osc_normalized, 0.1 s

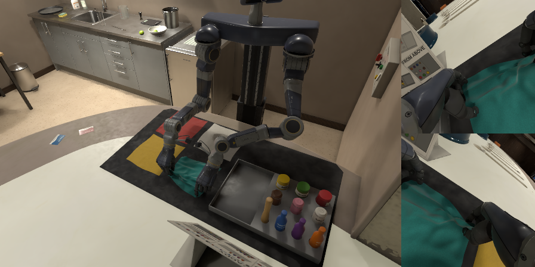R 528 -243 12, 1 12 -99, 99 -13 -1, 0, tips 16 40 122, 20 54 123, 7 45 63, -10 43 56, -22 42 51. L 559 -64 14, -3 -12 -99, -99 16 1, 44, tips 15 -9 124, 15 -92 125, 6 -43 74, -10 -41 66, -22 -39 59. Base. Camera 1194 233 989, -67 -31 -67, -38 92 -4

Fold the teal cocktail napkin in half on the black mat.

[-0.001, 0.001, -0.003, 0.000, 0.000, 0.000, 1.00, 0.000, 0.000, 0.000, 0.000, -0.009, 0.000, 0.000, 0.000, 0.000, 0.000, 0.000, 0.000, 0.000, 0.000, 0.000, 0.000, 0.000, 0.000, 0.000, 0.000, 0.000, 0.40, 0.000, 0.011, 0.000, 0.000, 0.000, 0.000, 0.000, 0.000, 0.000, 0.000, 0.000, 0.000, 0.000, 0.000, 0.000, 0.000, 0.000, 0.000]
